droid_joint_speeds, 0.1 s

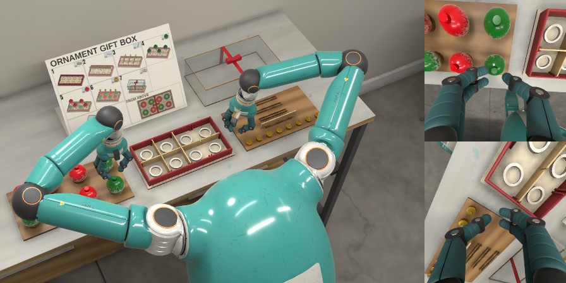R joints 137 83 -100 131 102 -72 34, 419 -189 66, 8 6 -99, 78 62 10, 13, tips 0 -16 146, 12 15 146, -12 14 146. L joints 117 89 -69 128 -72 94 -24, 405 246 110, 0 3 -100, 0 -100 -3, 23, tips 0 21 145, 12 -19 147, -12 -19 147. Torso joints 360. Base. Camera -585 524 1543, 53 -33 -79, -47 -88 5

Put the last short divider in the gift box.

[-0.04, 0.47, -0.05, 0.03, -0.05, -0.11, 0.22, 0.90, 0.000, 0.000, 0.000, 0.000, 0.000, 0.000, 0.000, 0.000, 0.000, 0.00, 0.00, 0.00, 0.00, 0.00, 0.00, 0.00, 0.82, 0.000, 0.000, 0.000, 0.000, 0.000, 0.000, 0.000, 0.000, 0.000, 0.000, 0.000, 0.000, 0.00]
